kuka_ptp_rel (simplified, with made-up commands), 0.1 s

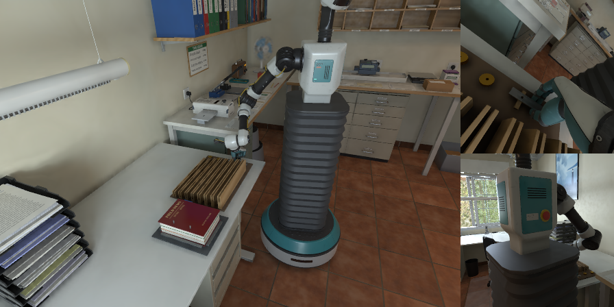R joints -25 39 97 48 -105 -162, 103 -442 23, 1 -1 -100, -97 24 -1, 13, tips 15 33 124, 23 61 126, 7 61 125, -9 41 58, -21 39 54. Torso joints 439. Base. Camera 1407 -244 864, -85 -15 -51, -16 99 -4

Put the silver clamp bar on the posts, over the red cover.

PTP_REL {A1 -0.55, A2 0.80, A3 1.00, A4 0.94, A5 -0.04, A6 0.75}
GRIP(0.5)
